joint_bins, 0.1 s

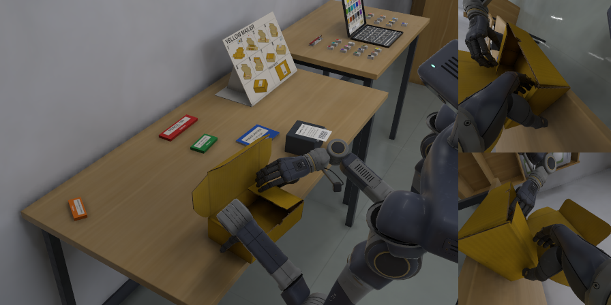R joints 10 11 3 100 66 -72 -96, 526 -111 78, 68 30 -67, 12 86 50, 65, tips 15 7 124, 21 88 125, 4 86 125, -12 86 121, -27 89 109. L joints 11 28 -17 91 41 -92 -89, 518 94 23, 44 3 -90, 12 99 9, 80, tips 14 -2 126, 20 -100 125, 4 -94 125, -13 -92 121, -28 -93 107. Torso joints 501. Base. Camera -26 977 1040, 44 -70 -57, -84 -54 1

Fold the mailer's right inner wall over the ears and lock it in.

128 128 128 128 128 128 128 166 128 128 128 128 126 128 128 127 128 128 126 128 128 127 128 128 128 128 128 128 128 128 174 128 128 128 128 128 128 128 128 128 128 128 128 128 128 128 128 128 128 128
